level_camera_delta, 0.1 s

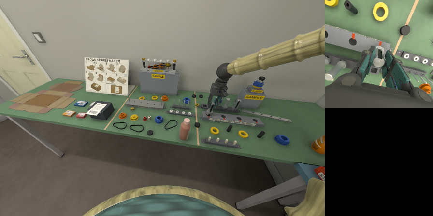R 341 459 577, 0 100 0, -98 0 20, 27. Base. Camera 1455, 0 65 76, 100 0 0

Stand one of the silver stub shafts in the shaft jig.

R501505500500500500494 B500500500
